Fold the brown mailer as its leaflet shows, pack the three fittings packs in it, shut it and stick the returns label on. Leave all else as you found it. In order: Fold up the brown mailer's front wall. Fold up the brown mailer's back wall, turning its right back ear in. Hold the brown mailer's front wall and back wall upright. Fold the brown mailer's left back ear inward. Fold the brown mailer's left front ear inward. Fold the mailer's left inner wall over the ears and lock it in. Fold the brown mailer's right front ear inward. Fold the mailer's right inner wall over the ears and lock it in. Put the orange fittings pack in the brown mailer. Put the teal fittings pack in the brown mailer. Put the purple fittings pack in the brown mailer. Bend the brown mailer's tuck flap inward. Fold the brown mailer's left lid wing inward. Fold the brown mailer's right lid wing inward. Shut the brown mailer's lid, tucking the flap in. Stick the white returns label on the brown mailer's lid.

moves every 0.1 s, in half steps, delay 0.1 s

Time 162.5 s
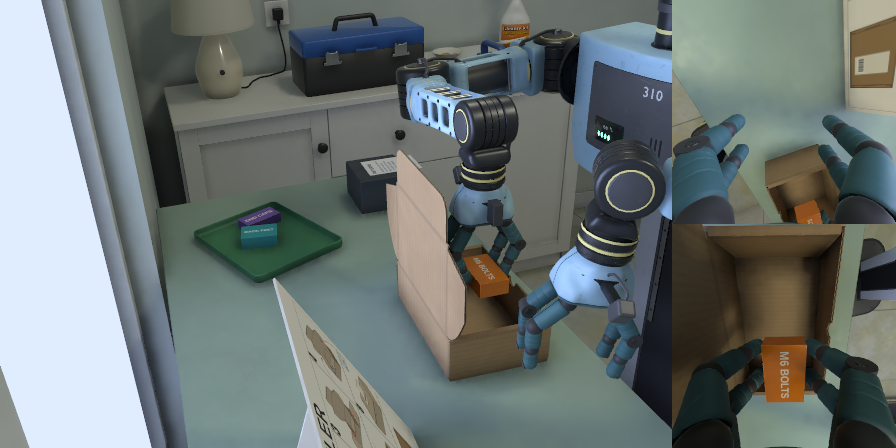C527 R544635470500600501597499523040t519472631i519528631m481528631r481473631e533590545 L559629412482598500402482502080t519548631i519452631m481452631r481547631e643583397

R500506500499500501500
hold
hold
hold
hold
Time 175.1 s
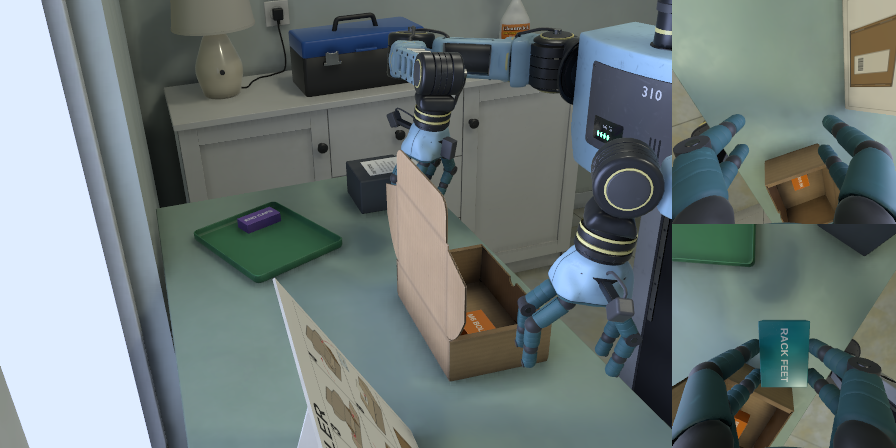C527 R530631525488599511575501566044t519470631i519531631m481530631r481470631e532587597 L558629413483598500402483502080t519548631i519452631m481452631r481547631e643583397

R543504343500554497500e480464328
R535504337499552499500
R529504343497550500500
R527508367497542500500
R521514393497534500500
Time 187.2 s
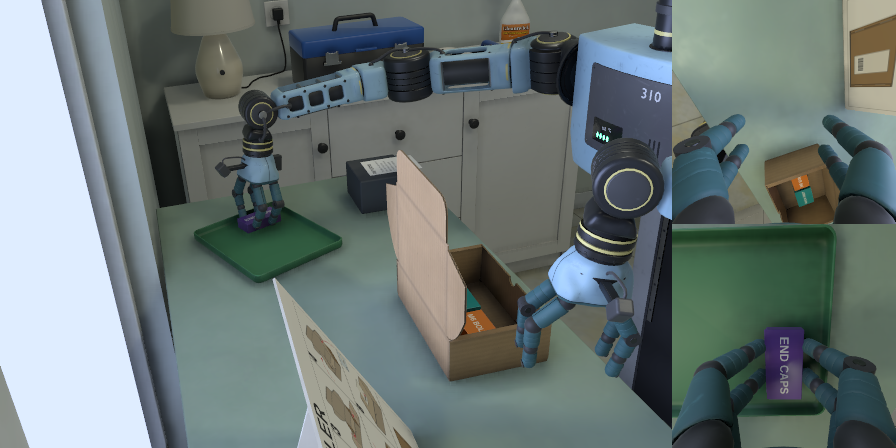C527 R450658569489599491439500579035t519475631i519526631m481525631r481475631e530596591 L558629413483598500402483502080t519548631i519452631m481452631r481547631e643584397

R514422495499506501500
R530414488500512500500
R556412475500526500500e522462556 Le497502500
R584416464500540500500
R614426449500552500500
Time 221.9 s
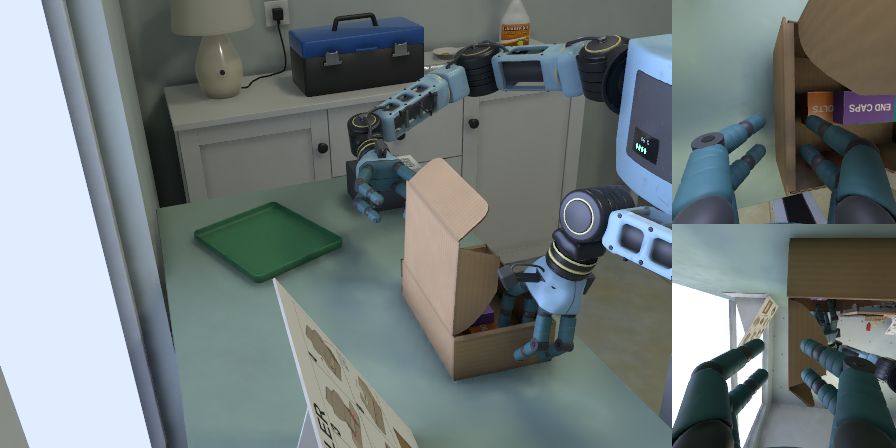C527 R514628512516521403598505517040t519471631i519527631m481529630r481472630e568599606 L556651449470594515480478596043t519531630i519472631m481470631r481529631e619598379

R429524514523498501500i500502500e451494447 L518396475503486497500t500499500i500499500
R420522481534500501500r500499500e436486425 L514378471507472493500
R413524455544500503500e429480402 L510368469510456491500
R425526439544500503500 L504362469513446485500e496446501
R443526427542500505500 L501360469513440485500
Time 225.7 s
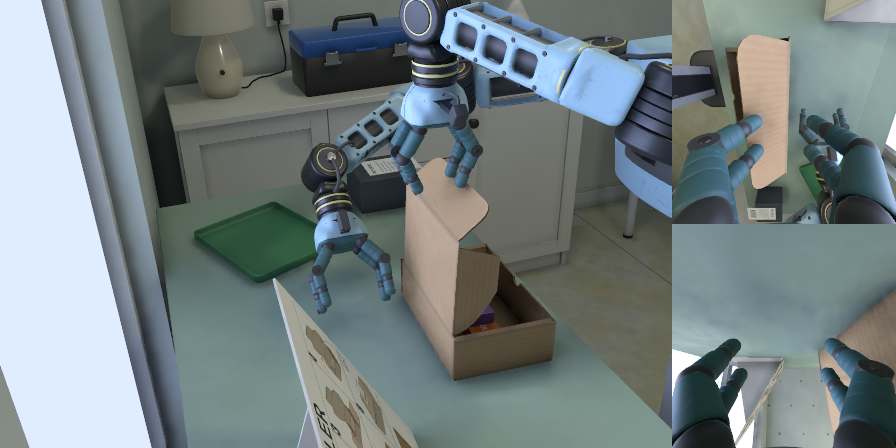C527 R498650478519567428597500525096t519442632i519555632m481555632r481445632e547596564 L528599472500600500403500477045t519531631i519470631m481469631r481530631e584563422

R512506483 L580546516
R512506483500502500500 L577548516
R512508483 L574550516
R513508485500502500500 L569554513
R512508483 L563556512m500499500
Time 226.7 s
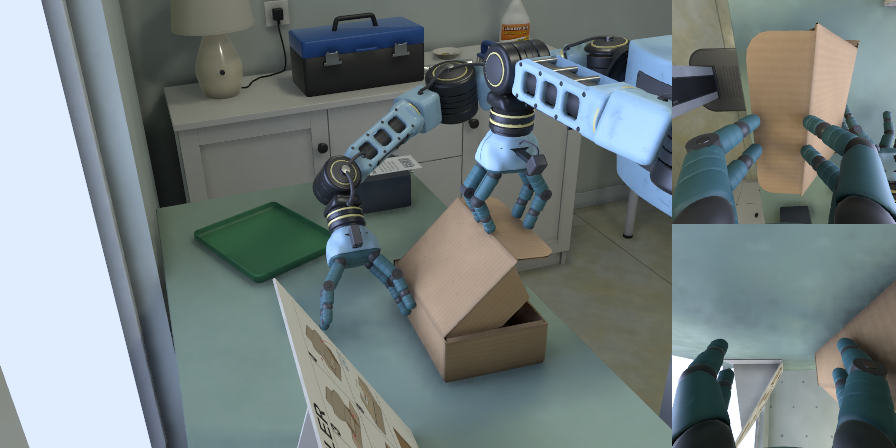C527 R502653472517567428597500523112t519434631i519563633m481561633r481434631e547597562 L553621478492600498403492477045t519527630i519465632m481465631r481525630e588569408

R524502494i500506497m500508497 L494554497488500555500m500507500r500510503
R520502495i500509496m500513496 L490546495487500553500t500500499i500511499m500511500r500512503
Ri500512495m500514495 L492530497490500539500t500496499i500506500m500506500r500497501
Ri500513495m500514495 L496516498t500486497i500517497m500517497r500479495
Ri500511496m500512495 Lt500492499i500506499m500507499r500486497
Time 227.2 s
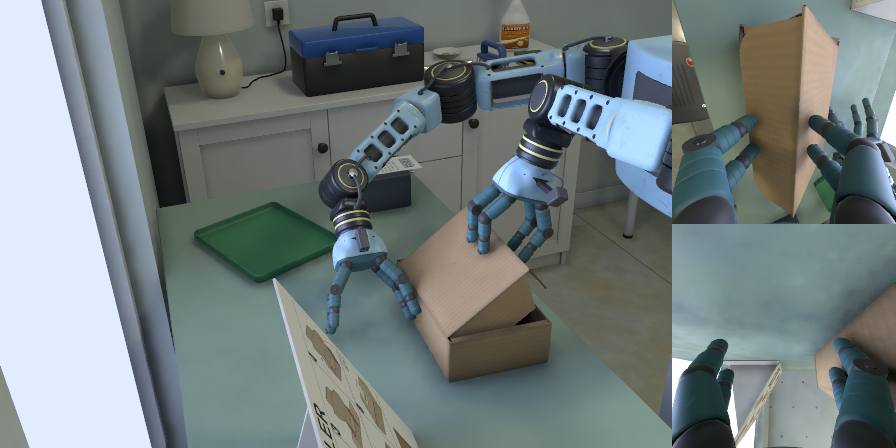C527 R504654471517567428597500523112t519434631i519562632m481562633r481434631e547597564 L552630477461592491411460479049t519531631i519465631m481464632r481532632e588568409

Rm500511495 Lt500497499m500505499r500493498
Ri500507497 Li500501500m500502500
Li500501500
Ri500505498 L503510500498500510500r500498500
Rm500506497 L510528499495502527500r500497499
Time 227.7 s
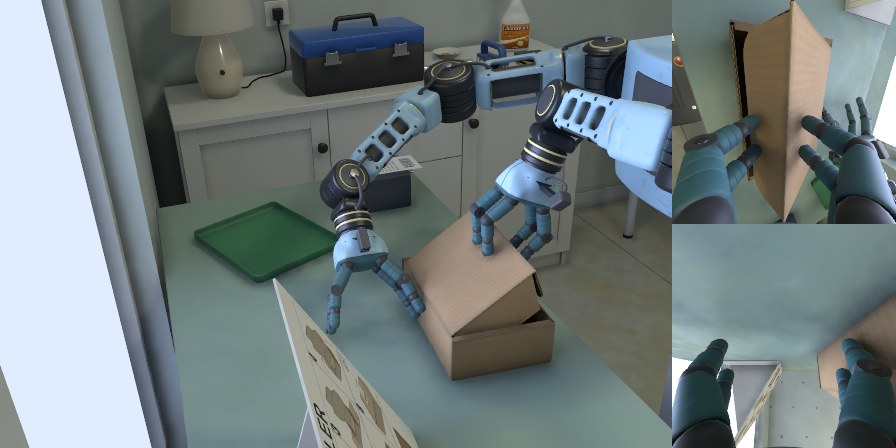C527 R505654471516567428597501523112t519434631i519568630m481568630r481434631e547597564 L552630477459591490412458480041t519525630i519468631m481467631r481524630e588568409

Ri500504498 L518542499491502541500t500501501i500499500m500501500r500499500
Ri500503498m500505497 L524548502490502545500t500502501i500498500m500499500r500501500
L527542502495502527500t500505501i500503500m500504500r500509501e483504529
Ri500503499m500505498 L527532505502502496500i500504501r500510502
Ri500502499m500504498 L522520504507500466500m500506500r500507501
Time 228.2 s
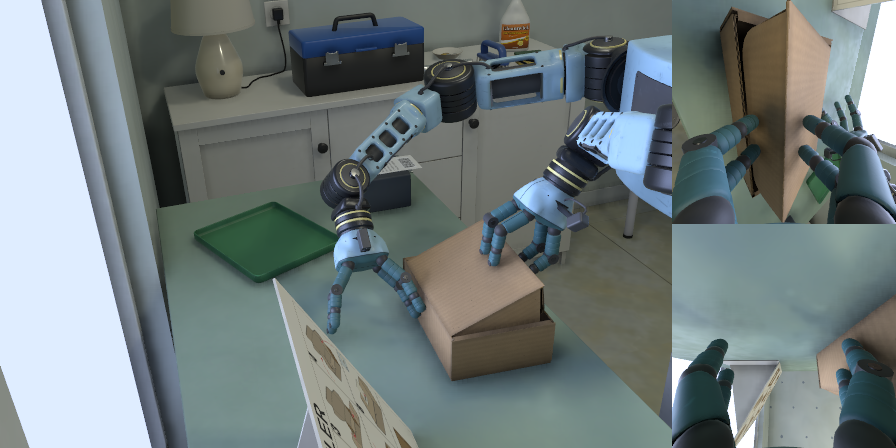C527 R505654471516567428597501522112t519434631i519568630m481568630r481434631e547597564 L555637478441580487422439483045t519528631i519466631m481466631r481526630e586569413

Rm500504499 L518514502511500449500i500503500r500502500
R498490507m500503499 L513514502512500442500i500501500m500501500r500499500
R489474521i500498501m500502499 L508514500514500441500m500499500
R477456537i500497502m500501500 L506518500512500445500t500498500i500499500r500498500
R468440554m500497501 L506522500510500452500
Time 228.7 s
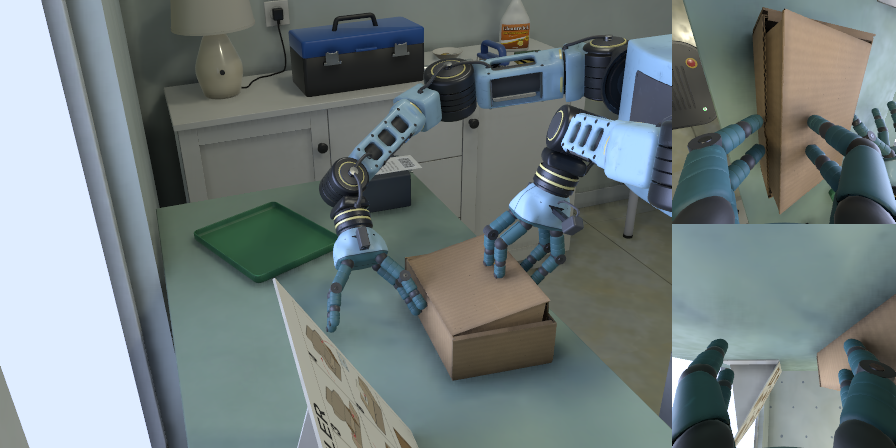C527 R504653472517567428597500523112t519434631i519569629m481571629r481434631e547596565 L559641478467594492408466480045t519532631i519470631m481471631r481533631e587572409

R469432567506500500500i500498501m500496502 L506522500508500465500r500497500
R483432576513500502500
R498436586522500504500m500497501e514440550 Lr500497500
R516442597532502508500e518424557 L503502500
R527444603541502509500e527420562 L503488500r500497500
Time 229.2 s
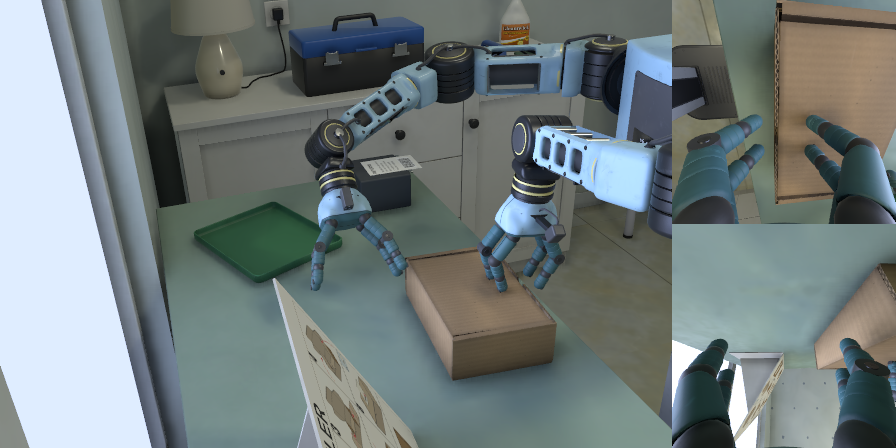C527 R499641485516571431597500522112t519434631i519566631m481567631r481434631e548589572 L560645478489599498403489479044t519530631i519470631m481470631r481532631e586577407

R533448606544502509500 L503466500
R533452598542500507500 L501444499r500499500
R529460585537500507500 L501430499r500501500
R523470563528500504500 L501438499t500501500
L501460499
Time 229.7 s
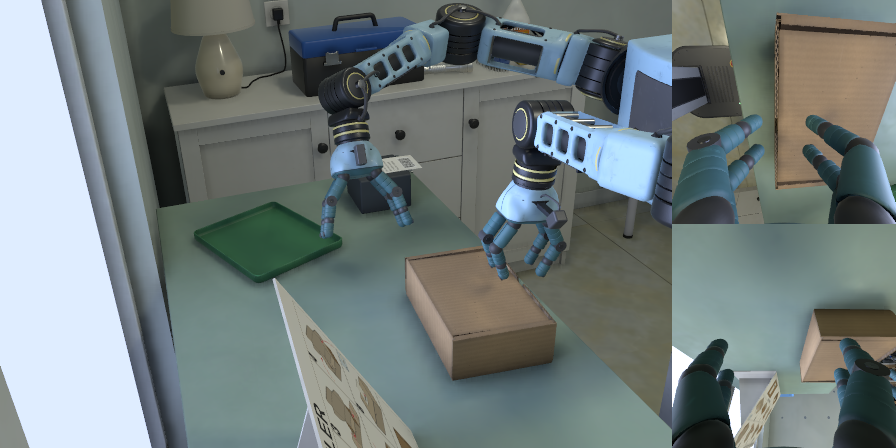C527 R504630507509588454598501521112t519434631i519566631m481566631r481434631e555573586 L560636478489599498403489479044t519530631i519470631m481470631r481530631e588573407

hold
R504498504
hold
L503498500
B499500500
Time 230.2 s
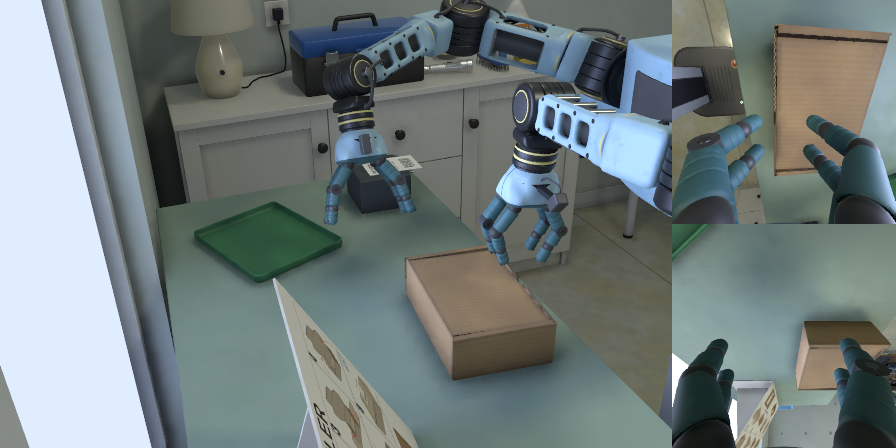C527 R505629510509591459598500521112t519434631i519566631m481566631r481434631e555572586 L560633478489599498403489479045t519531631i519470631m481470631r481530631e588572407

B492498500
B478494500
B463489500
B451486501
B446485501
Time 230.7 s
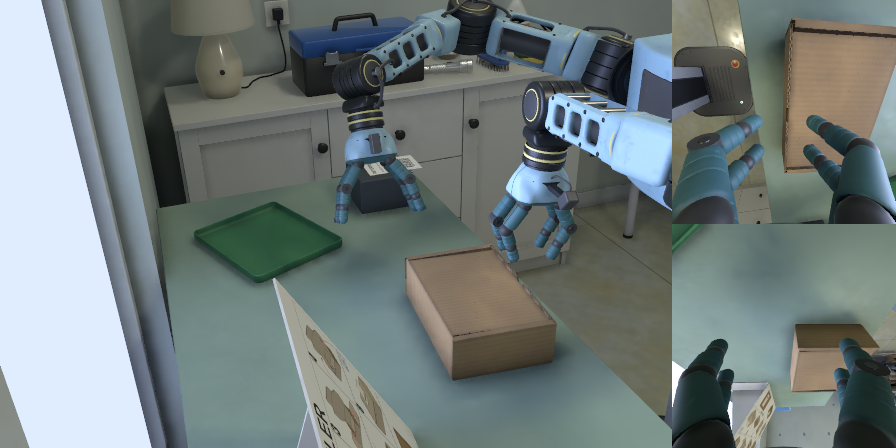C527 R512630514510591459598499521112t519434631i519566631m481566631r481434631e563572591 L566633482490599498403490479045t519531631i519470631m481470631r481530631e595572411

B446485500
B453487500
B464490500
B480494500
hold
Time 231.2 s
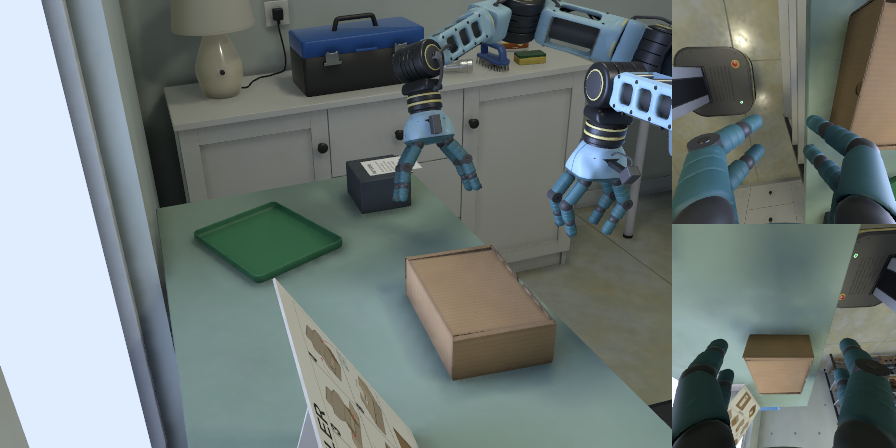C527 R537629528509590458598500521112t519434631i519566631m481566631r481434631e586572604 L591632497489599497403489479045t519531631i519470631m481470631r481530631e618572425

hold
hold
hold
hold
hold
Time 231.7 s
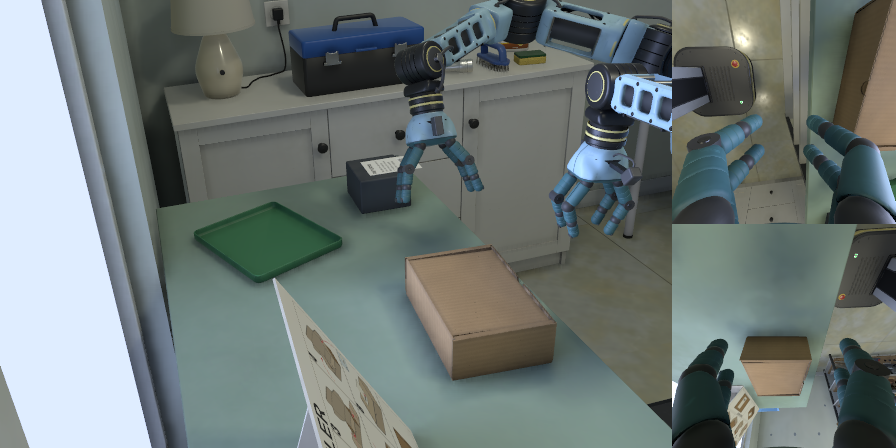C527 R537629528509591459598500521112t519434631i519566631m481566631r481434631e587572605 L591633497490599498403489478045t519531631i519470631m481470631r481530631e620572425

hold
hold
hold
hold
hold
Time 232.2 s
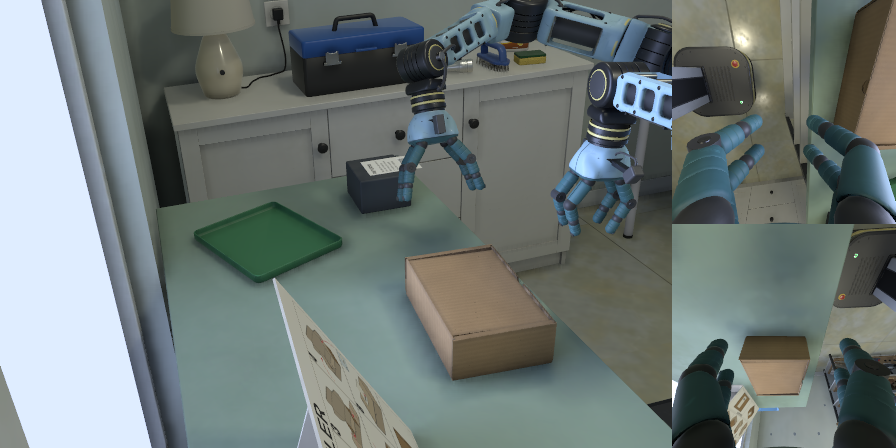C527 R537629529509591459598500521112t519434631i519566631m481566631r481434631e587572605 L591633497489599498403489479045t519531631i519470631m481470631r481530631e620572425

R505494523502502509500t500511500i500489500m500489500r500511500 L488498484501500501500t500490500i500511500m500510500r500489500
R507492548505504517500t500512500i500488500m500488500r500512500 L472498466503500500500t500488500i500512500m500512500r500488500
R509486581507506529500t500511500i500489500m500489500r500512500 L459496453506500500500t500488500i500512500m500512500r500488500
R511480607510506537500t500511500i500490500m500489500r500511500 L457496447506502500500t500494500i500506500m500506500r500495500
R513478626514508544500t500512500i500489500m500489500r500511500 L455496446506502500500t500493498i500511497m500511497r500488497
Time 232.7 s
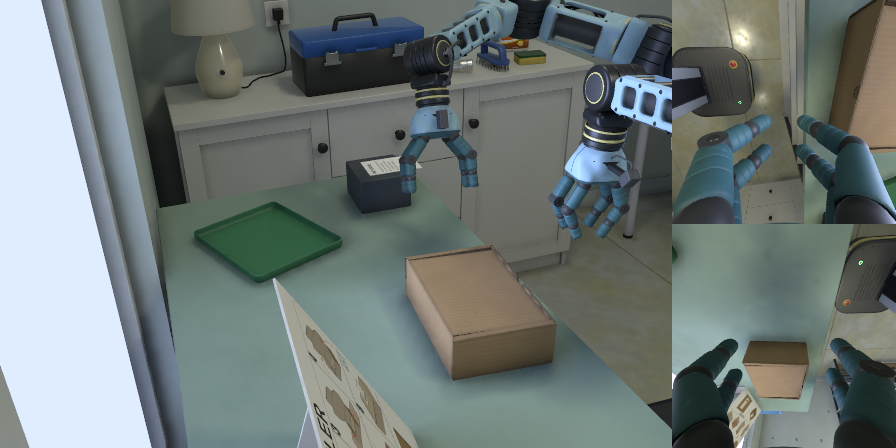C527 R537628535502592460598507519094t519445631i519555632m481555631r481445631e591572611 L588633493489599499403490478023t519520631i519480631m481480631r481520631e621573423

R514478639515508549500t500511500i500489500m500489500r500511500 L455496446504502502500t500496500i500504500m500504500r500495500
R515482646515510552500t500511500i500490500m500489500r500511500 L453496446504500502500t500498500i500503499m500503499r500496499
R515488649516510553500t500511500i500489500m500489500r500511500 L453496446506500503500t500490496i500516493m500515493r500484493
R515494649516510553500t500512500i500489500m500489500r500511500 L453496446506502503500t500499501i500500501m500501501r500500501
R514500648516510553500t500512500i500489500m500489500r500512500 L454494444506502503500t500495498i500508497m500508497r500491496
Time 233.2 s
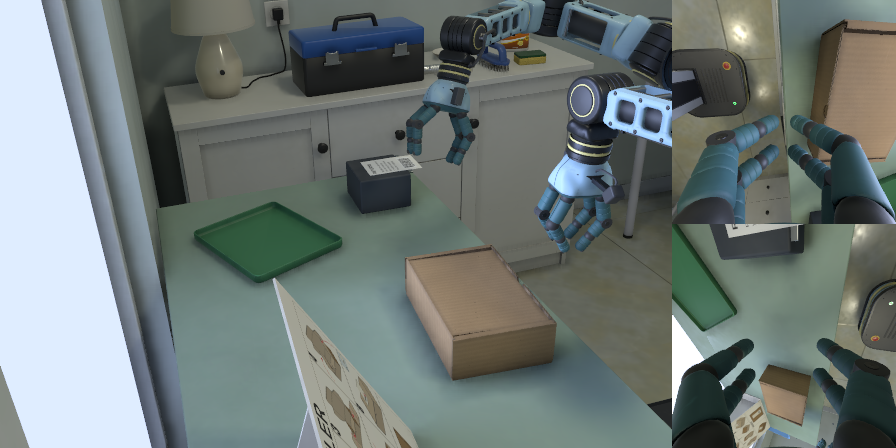C527 R539625563468590469591538516062t519463631i519541632m481539632r481461631e611579633 L578632483489599503403490479006t519512630i519489629m481489629r481510629e626576416

R514504645516510550500t500510500i500488500m500488500r500512500e636610544 L454494444504502502500t500504502i500494503m500494503r500506502
R514506636517510547500t500506500i500489500m500495500r500505500e628606524 L454496444506500500500i500495502r500506502
R512512614513508540500i500494499m500494499r500506499e610592507 L454496444506500500500i500494503
R508524588510508534500t500503499i500496499m500495499r500505499 L454496444506500500500
R502538561507506526500t500508498i500491497m500488497r500512497 L453496446504502502500m500499501
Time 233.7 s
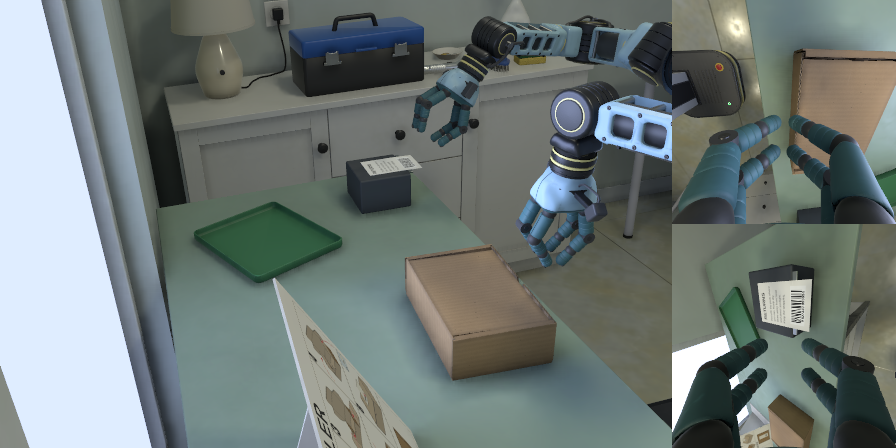C527 R540625591438575479574565515034t519476631i519525632m481527631r481473631e637600642 L569631472489599508403491480007t519513631i519489630m481488630r481512630e629578413

R500554538503504521500t500503499i500496499m500497499r500503499 L453496446504502502500
R498564521501502516500t500498501i500500501m500501501r500499501 L453496446506502503500
R498568510499502514500t500496501i500503501 L455496446506500503500
R500550503m500502501 L455496446506500503500
R501528499r500499500 L454496444504500502500
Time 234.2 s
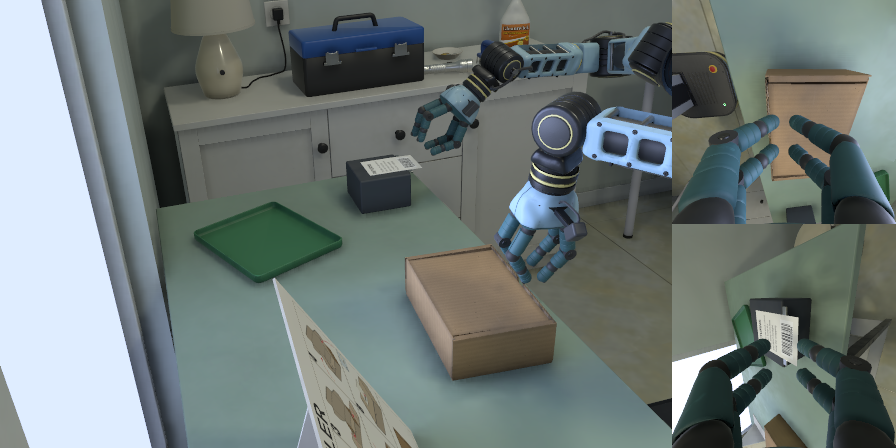C527 R539637600426565483563576515029t519478631i519522631m481523631r481478631e649607641 L558630460488599512402491480009t519513631i519487631m481487631r481513631e629580412

L454496444504502502500
L454496444504502502500
L454496447507502502500
L454496447
L454496447506500503500
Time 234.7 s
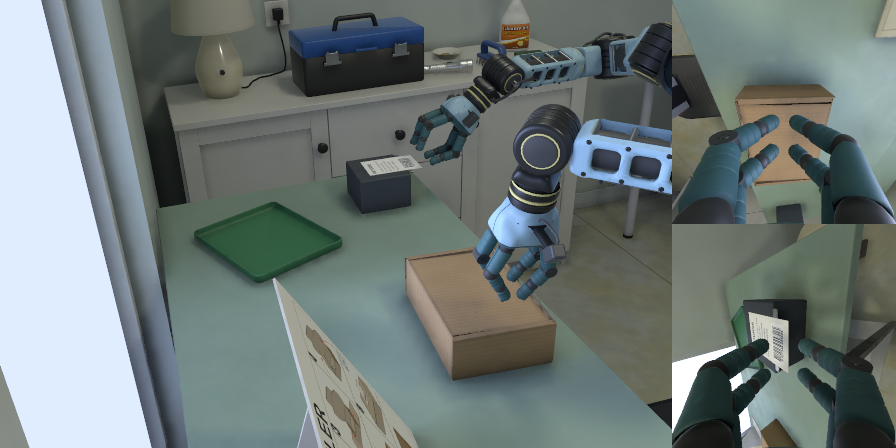C527 R539639600425564483562577514030t519477631i519523631m481523631r481477631e650607641 L549630450488598516402491481009t519513631i519487631m481487631r481513631e627581414

L460496450504500502500
L472496463
L487498480501500501500
hold
hold
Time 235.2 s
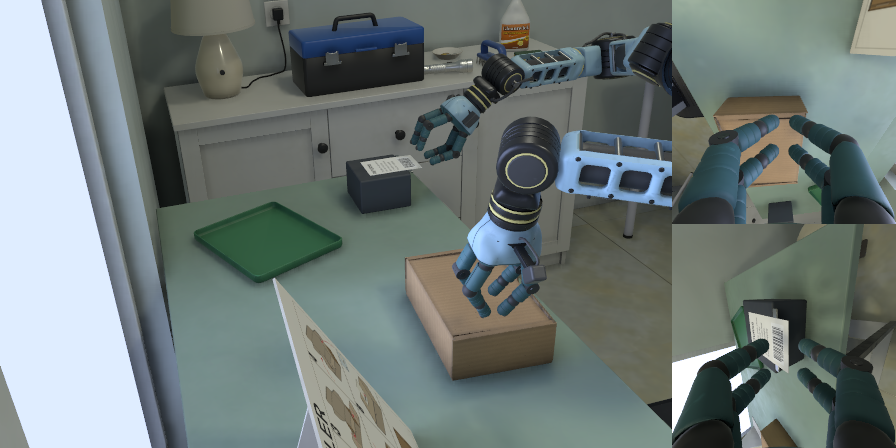C527 R539639600425564483563577514030t519477631i519523631m481523631r481477631e650607641 L542629442488597519402492481009t519513631i519487631m481487631r481513631e624582417

hold
R489508497t500504500i500496500m500496500r500504500e480482505
R475520496t500507498i500490497m500490497r500510497e464466508
R463528493t500503500i500497500m500497500r500503500e450454511
R465530492t500507498i500489497m500488497r500511497e450458508
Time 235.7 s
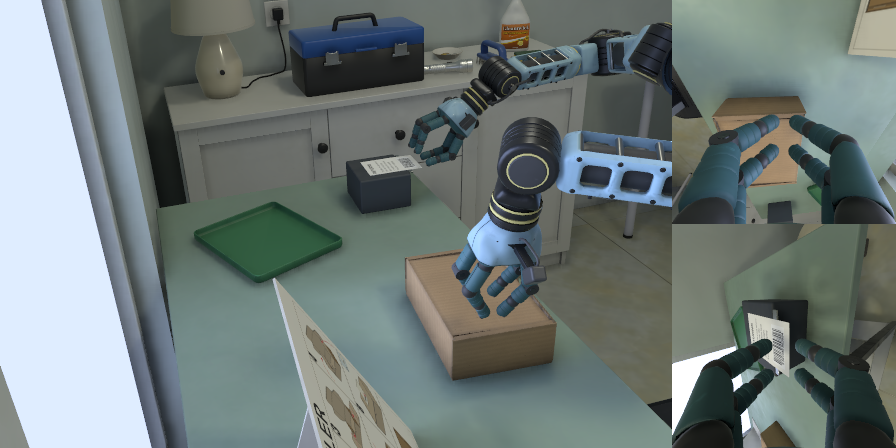C527 R536642599425564483563577514019t519482630i519517630m481517630r481483630e646603642 L542629442488597519402491481009t519513631i519487631m481487631r481513631e624582417

R476520492t500499501i500501501m500500501r500499501e463472504
Ri500503501m500503501r500497501e476484500
Ri500505502
hold
hold
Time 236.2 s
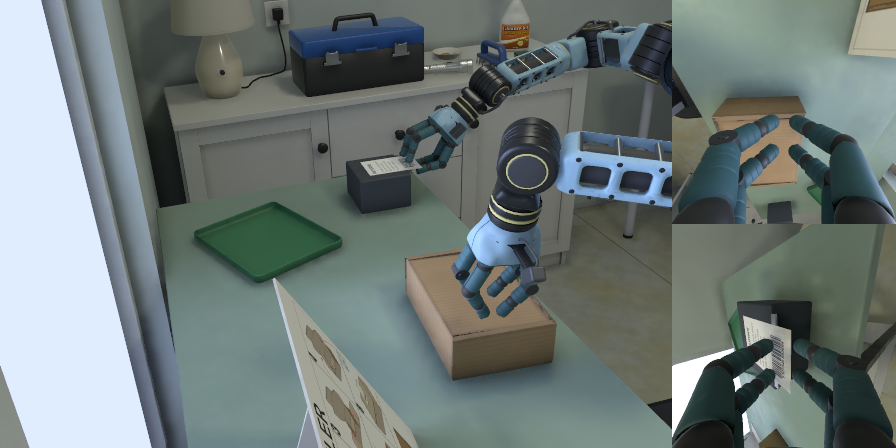C527 R532644598425564483563577514021t519481631i519519631m481518631r481481631e641600643 L542629442488597519402491481009t519513631i519487631m481487631r481513631e624582417

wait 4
R501498499
hold
hold
Rt500505500i500495500m500495500r500504500
hold
Rt500505500i500495500m500495500r500504500 L501498499
Rt500505500i500495500m500495500r500504500
Rt500505500i500495500m500495500r500504500
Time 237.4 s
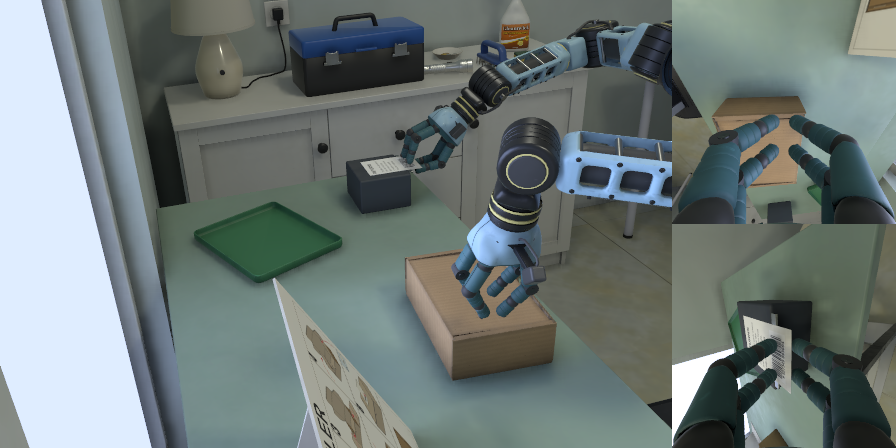C527 R532644598425564483562577514012t519487631i519514631m481514631r481485631e641600643 L541629442488597519402491481009t519513631i519487631m481487631r481513631e624582417

Rt500505500i500495500m500495500r500504500
Rt500505500i500495500m500495500r500504500
Rt499500500i500494500m500495500r500504500
Rt500499499i500500499m500499500r500504500
Rt500505498i500495498m500496498r500503499
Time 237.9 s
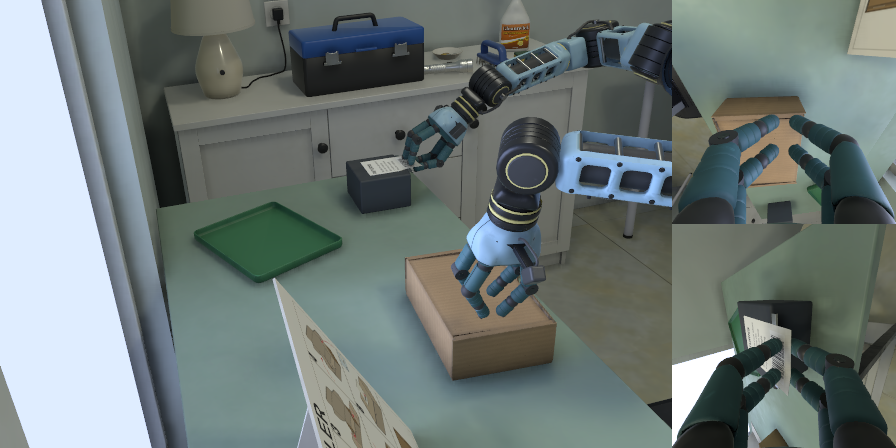C527 R532644598425564483562577514002t518490632i519509632m481508632r481489631e641600643 L541629441488597519402491481009t519513631i519487631m481487631r481513631e624582417

Rt500509496i500491495m500491495r500508496
Rt500512495i500486493m500486492r500513493
hold
Rm500488495
Rt500510496i500489495r500511495
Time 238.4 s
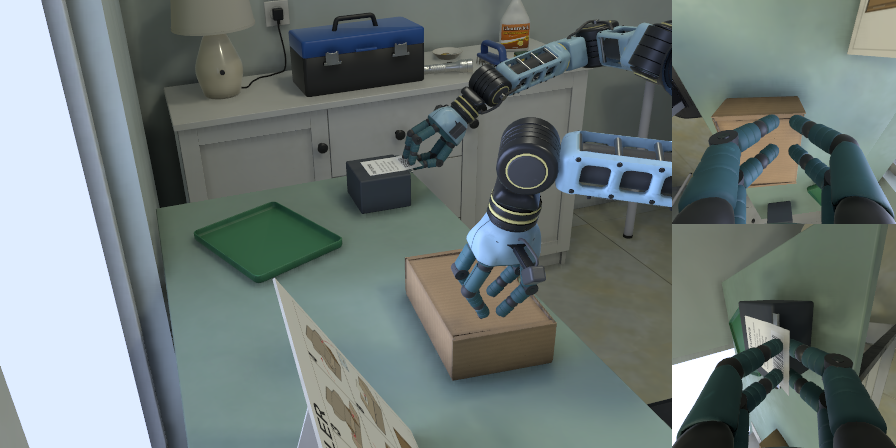C527 R532644598425564483562577515000t519492630i519506630m481506630r481492630e641600643 L541629441488597519402491481009t519513631i519487631m481487631r481513631e624582417

hold
hold
R504482499
R504462499e499488501
R504438499
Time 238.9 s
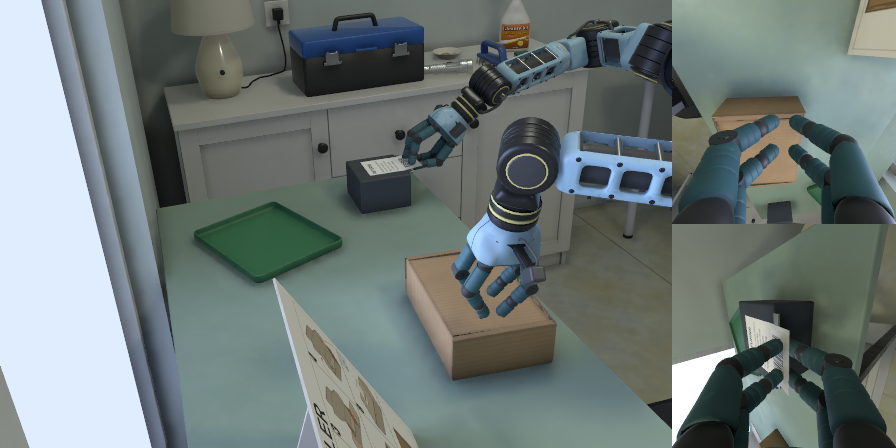C527 R532643598425564483562577515000t519492631i519506630m481505630r481492630e641599643 L541629441488597519402491481009t519513631i519487631m481487631r481513631e624582417

R506422500
R504408499
R502402493
R504412480
R507428466500502500500
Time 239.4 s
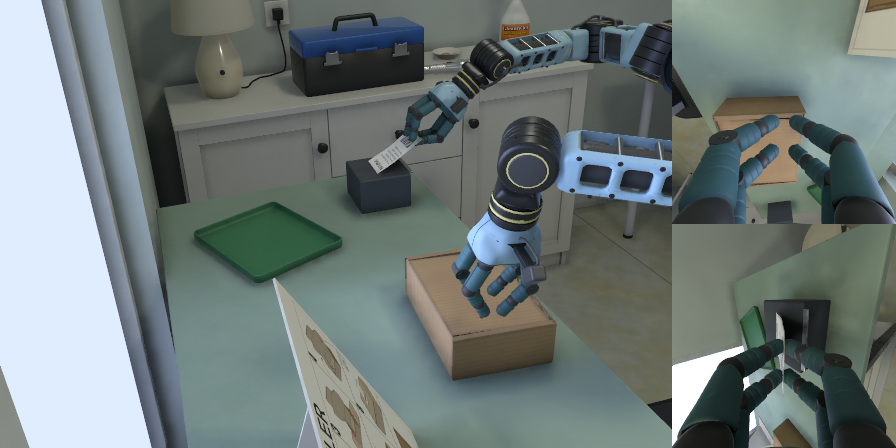C527 R532629598425564483563577514000t519494630i519505630m481504630r481492630e641598643 L541629442488597519402491481009t519513631i519487631m481487631r481513631e624582417

R509452442
R513470417
R516482387
R520488365
R521492352
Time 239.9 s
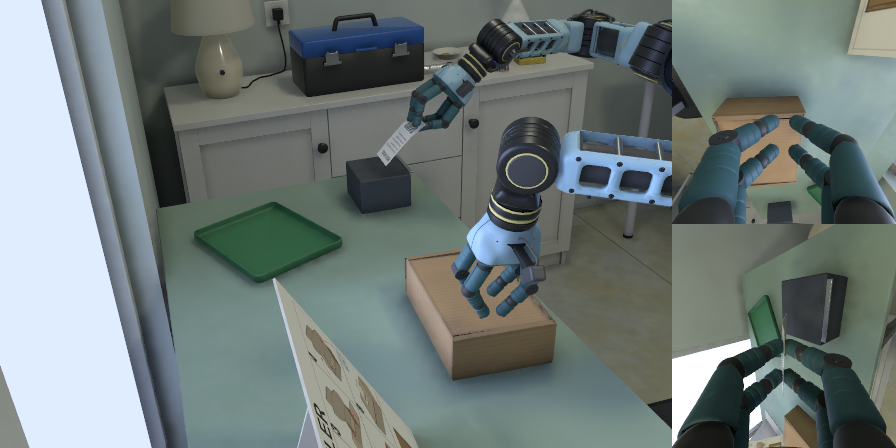C527 R534619586425564484563577514000t519494630i519505630m481504630r481492630e634594643 L541629442488597519402491481009t519513631i519487631m481487631r481513631e624582417

R523494348
R525492347499500501500e376434440
R525494347
R525494347
R523496348500502500500
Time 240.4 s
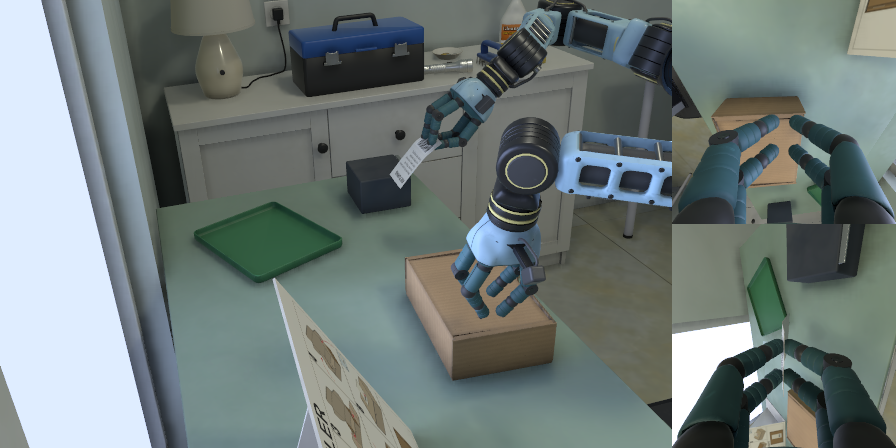C527 R538618553425564484563577513000t519494630i519505630m481504630r481492630e607580630 L541629441488597519402491481009t519513631i519487631m481487631r481513631e624582417

R525500347e386440374
R523500345e398448360
R526504345e413458352
R526504345e428468349
R526504345499500501500
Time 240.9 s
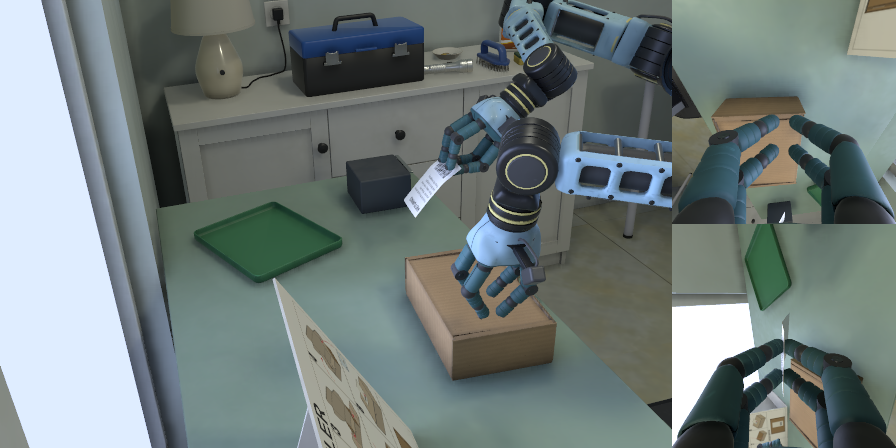C527 R543618522425564486563576513000t519494630i519505630m481504630r481492630e587569603 L541629441488597519402491481009t519513631i519487631m481487631r481513631e624582417

R525506347
R524506350
R524506355
R521504372e497506370
R517504395
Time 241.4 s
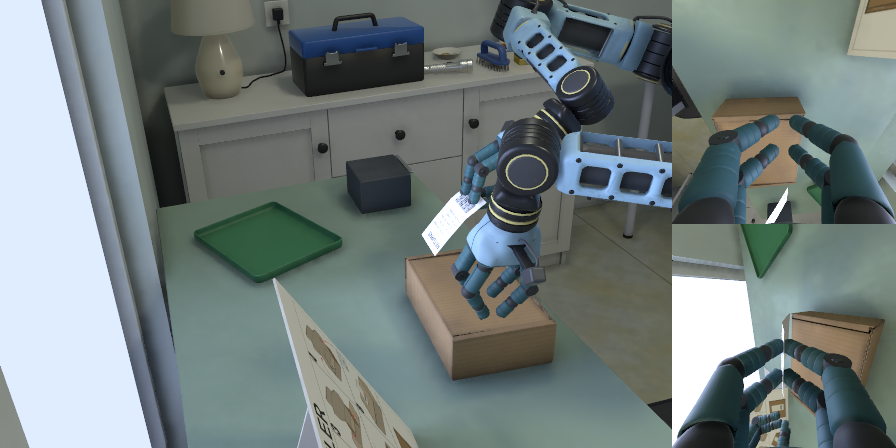C527 R547619492425564486563577512000t519494630i519505630m481504630r481492630e581569572 L541629441488597519402491481009t519513631i519487631m481487631r481513631e624582417

R511502433
R507500466
hold
hold
hold
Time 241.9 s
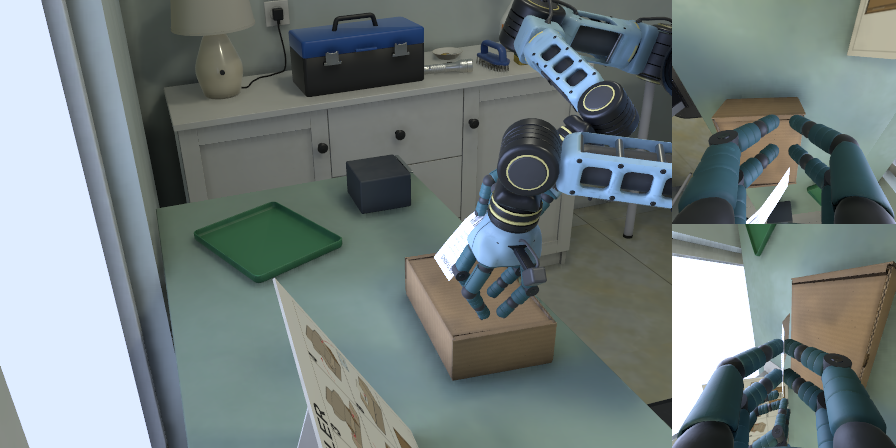C527 R549620481425564486563577512000t519494630i519505630m481504630r481492630e582569563 L541629441488597519402491481009t519513631i519487631m481487631r481513631e624582417

hold
Rr500511495
hold
R500500506
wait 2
R500498503
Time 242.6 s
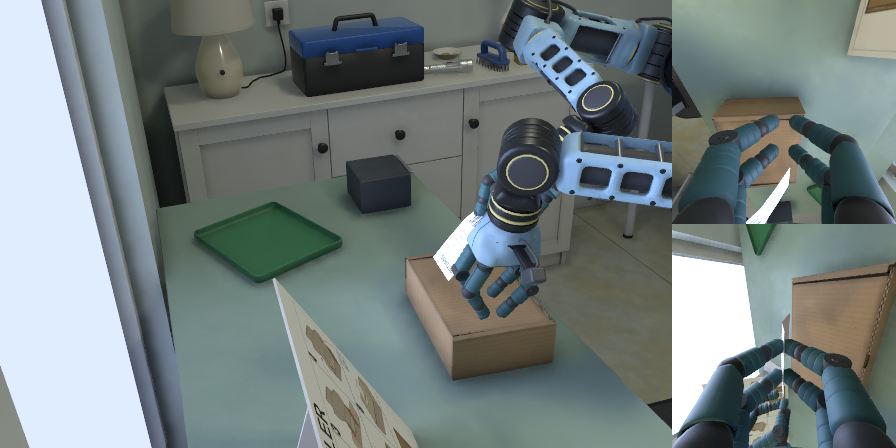C527 R549620481425564485563577512000t519494630i519505630m481504630r481492630e582569564 L541629441488597519402491481009t519513631i519487631m481487631r481513631e624582417

hold
hold
R496514501
R490530501 L503500506
R489546500 L498502527496500498500
R494550500 L492504553492500500500
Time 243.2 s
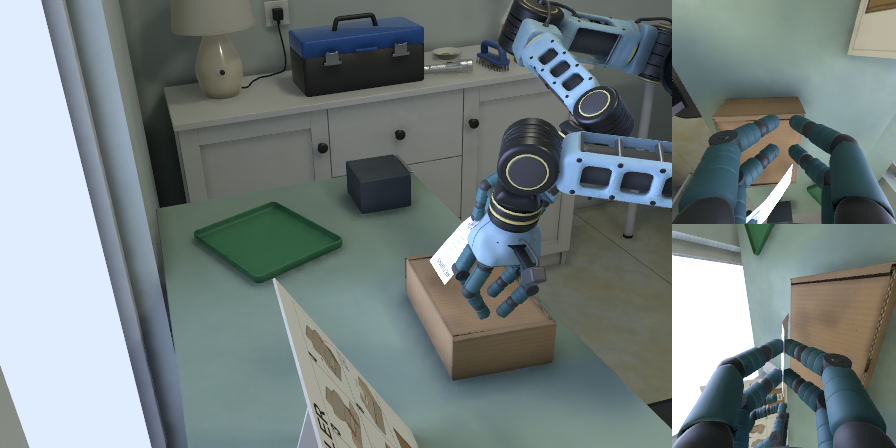C527 R548623481425564485563577512000t519494630i519505630m481504630r481492630e582570564 L541629441488597519402491481009t519513631i519487631m481487631r481513631e624582417

R508550503 L485506587487498498500
R520546506 L481508612483498496500
R527544508 L481510629480498496500
R529546508 L480512635479498498500
R527546505 L482514625479498498500
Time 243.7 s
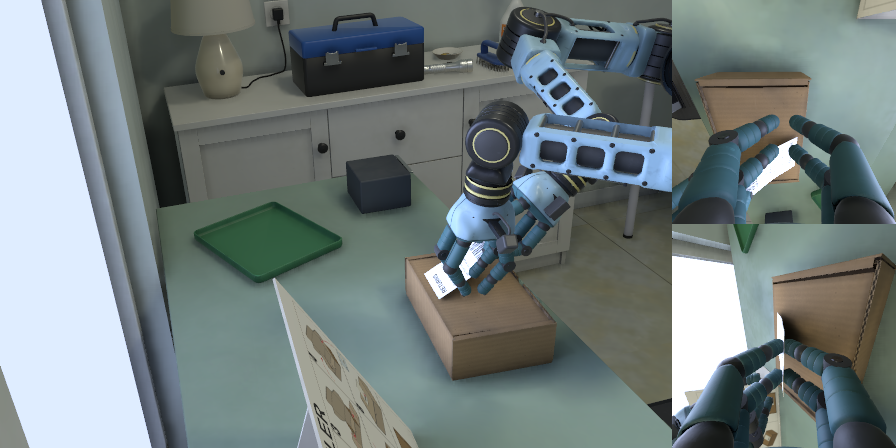C527 R550633481424564485563577512000t519494630i519505630m481504630r481492630e581575562 L538631460490599509402492481009t519513631i519487631m481487631r481513631e617581428

R525546504i500491496r500512494 L486516608483498499500
R517534504 L491526579487500498500
L496538552
L500548527497500500500
L502550511
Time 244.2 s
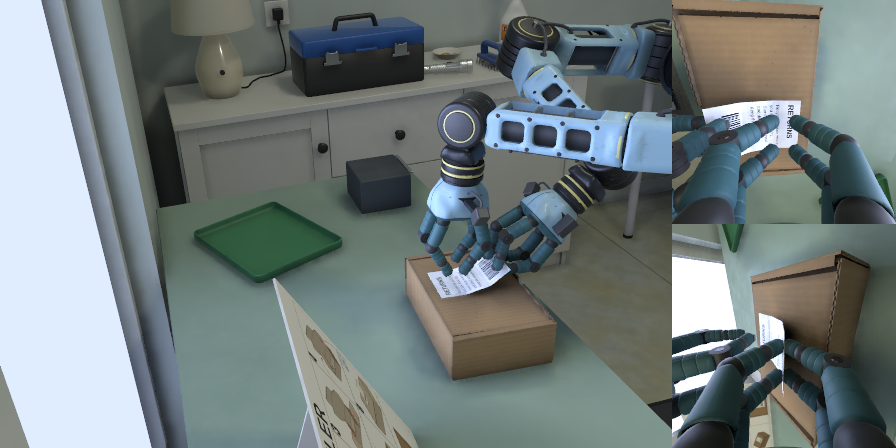C527 R553640482424564485563577512000t519494630i519506630m481504630r481492630e580579561 L535636478492600499402492481009t519513631i519487631m481487631r481513631e610582446

L504548502
L503538500
L503526500
hold
Li500498501
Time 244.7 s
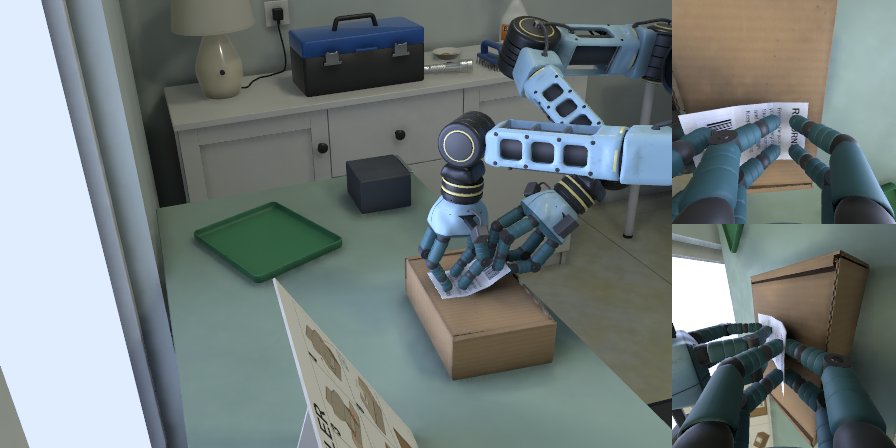C527 R553640482424564485563577512000t519494630i519506630m481505630r481493630e580579561 L535643478491600499402491481007t519513631i519489630m481489630r481513631e609585447

L500514500
Li500496502m500497502
Lm500496502
hold
Rt500504498i500495498m500495497r500506497 Li500495503m500495503
Rt500499500i500501500m500499500r500501500 Li500494503
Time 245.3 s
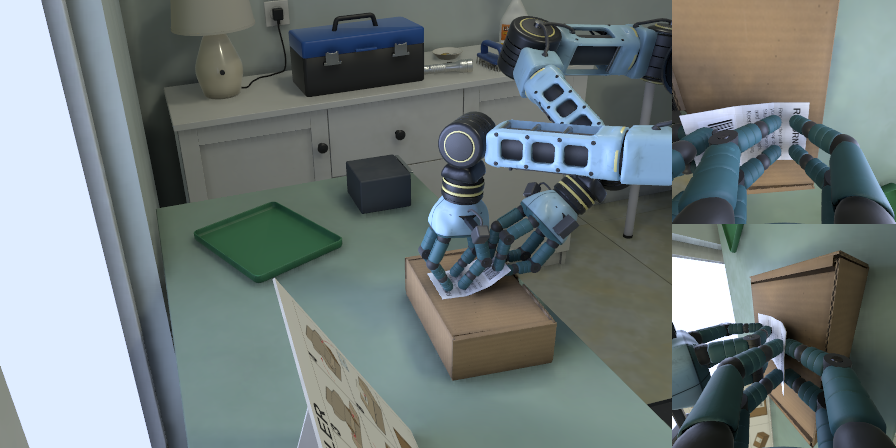C527 R553640482424564485563577512000t519494630i519506630m481505630r481493630e580579561 L535643478492600498402492481007t519513631i519489630m481489630r481513631e609586447

Rt500498500i500502500m500502500r500498500 Lm500494503
Rt500496500i500504500m500504500r500496500 Li500493503m500493503
Rt500493500i500507500m500509500r500492500
Ri500507500m500510500r500494500 Li500492503
Rm500510500r500496501 Lm500492503
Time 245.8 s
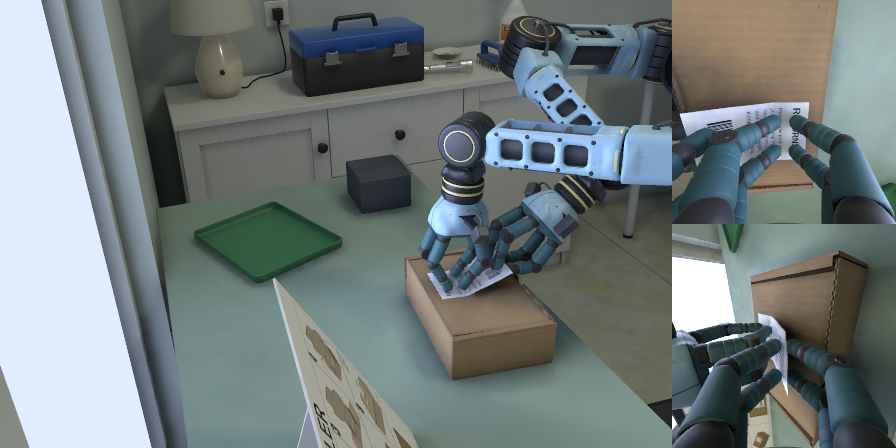C527 R553640482424564485563577512005t519489630i519510630m481509631r481489630e580579561 L535643478492600499402492481007t519513631i519489630m481489630r481513631e609586447

Ri500503501m500507500 Li500491503
Rm500505500 Li500491504m500492504
Lm500491504
R510498502 Li500491504
R522494504m500501500e503490494
